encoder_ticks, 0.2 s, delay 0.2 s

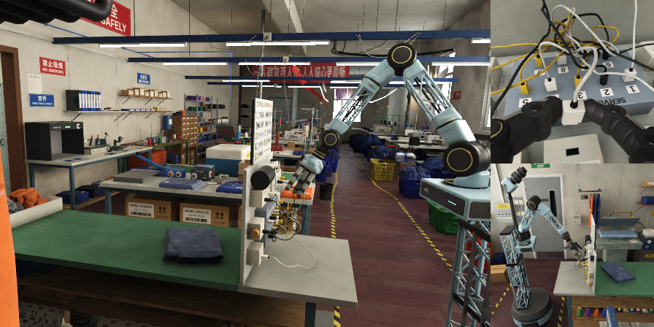R joints 50 32 31 121 -28 6 -72, 695 -218 333, 48 2 -88, 25 96 16, 15, tips 0 -20 175, 30 94 176, 0 19 177, -30 94 177. Torso joints 712. Base. Camera 876 1412 702, 4 -99 -15, -100 -5 3
2615,2416,2404,3420,1726,2116,1228,15,0,-20,175,30,94,176,0,19,177,-30,94,177,712,0,0,2048

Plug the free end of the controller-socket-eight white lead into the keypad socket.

2686,2483,2500,3343,1682,2183,1132,1,0,0,166,30,94,176,0,-14,162,-30,94,177,712,0,0,2048
